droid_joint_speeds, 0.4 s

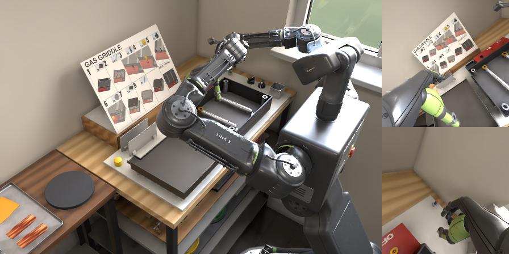R joints 110 48 -122 78 65 -84 107, 585 -453 1006, 6 -6 -100, 27 -96 8, 27, tips 14 26 124, 24 68 125, 6 68 125, -10 40 66, -21 39 60. L joints 115 22 -79 109 81 -100 85, 431 13 1184, -1 0 -100, -100 0 1, 96, tips 15 12 123, 21 -106 124, 4 -106 125, -13 -107 122, -28 -104 102. Torso joints 430. Base. Camera -154 923 1929, 44 -63 -64, -81 -59 2

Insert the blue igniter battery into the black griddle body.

[0.03, 0.01, 0.00, 0.07, -0.01, -0.05, 0.04, 0.72, 0.000, 0.000, 0.000, 0.000, 0.000, 0.000, 0.000, 0.000, 0.000, 0.000, 0.000, 0.000, 0.000, 0.000, 0.000, 0.01, 0.05, 0.02, 0.06, 0.02, -0.01, 0.02, 0.00, 0.000, 0.000, 0.000, 0.000, 0.000, 0.000, 0.000, 0.000, 0.000, 0.000, 0.000, 0.000, 0.000, 0.000, 0.000, 0.000, 0.067, -0.085, 0.005]
